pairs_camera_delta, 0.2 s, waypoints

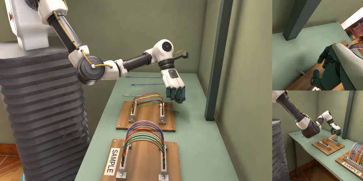R 163 46 947, -2 90 43, 39 41 -83, 8, tips 18 30 107, 18 64 108, 6 43 74, -10 40 66, -22 39 60. Base. Camera 513, -1 -90 -44

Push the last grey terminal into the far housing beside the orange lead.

position x=+11 y=+22 z=+28 rotation rx=-1.2 ry=-5.3 rz=+6.2 grip=+1 thumb thumb_x=+0 thumb_y=+0 thumb_z=+0 index index_x=+0 index_y=+0 index_z=+1 middle middle_x=+0 middle_y=+0 middle_z=+0 ring ring_x=+0 ring_y=+0 ring_z=+0 little little_x=+0 little_y=+0 little_z=+0 | base forward=+1 left=-1 turn_left=+0.0
